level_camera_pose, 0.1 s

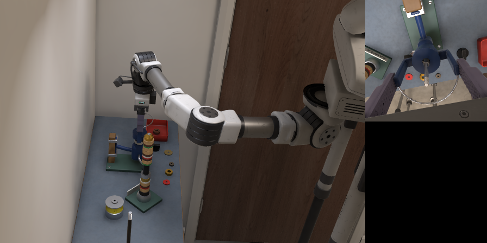R -40 992 1434, 0 100 0, -2 0 100, 87. Camera 1189, 6 56 82, 99 -10 0
R490748609500600500498500600087

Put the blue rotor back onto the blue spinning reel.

R490753609500600500498500600077
